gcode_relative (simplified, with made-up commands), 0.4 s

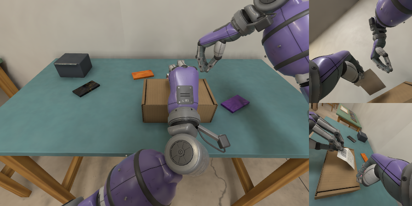R 624 -165 147, 1 0 -100, 53 85 0, 0, tips 15 42 123, 21 52 125, 4 49 125, -12 51 122. L 546 -76 167, 95 0 -32, -32 0 -95, 0, tips 15 -43 124, 21 -53 125, 5 -54 125, -12 -47 121. Base. Head 0 42. Camera 190 0 384, 74 0 -67, 0 -100 0

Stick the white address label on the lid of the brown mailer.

T1 G91 G1 X-1.0 Y8.1 Z-1.5
T2 G91 G1 X1.0 Y0.4 Z-7.9 A0.0 B0.0 C0.0 S0.6
